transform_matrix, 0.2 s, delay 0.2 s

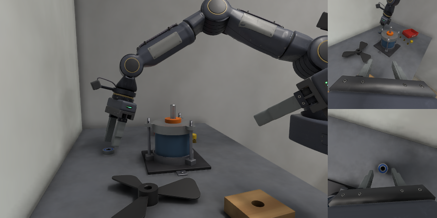R 641 -419 38, 30 4 -95, 14 -99 0, 52. L 443 -36 157, 35 -77 -53, -91 -41 0, 56. Base. Camera 790 266 235, -42 -90 -15, -91 42 -1
right matrix: 0.943 0.140 0.302 0.641 0.133 -0.990 0.043 -0.419 0.306 0.000 -0.952 0.038; gripper: 0.052
left matrix: 0.218 -0.911 0.350 0.443 -0.484 -0.412 -0.772 -0.036 0.847 -0.001 -0.531 0.157; gripper: 0.056
base: 0.000 0.000 0.000

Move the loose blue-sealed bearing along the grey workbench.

right matrix: 0.942 0.140 0.304 0.649 0.134 -0.990 0.042 -0.420 0.307 0.001 -0.952 0.021
left matrix: 0.217 -0.911 0.350 0.443 -0.484 -0.412 -0.772 -0.036 0.848 -0.001 -0.530 0.157
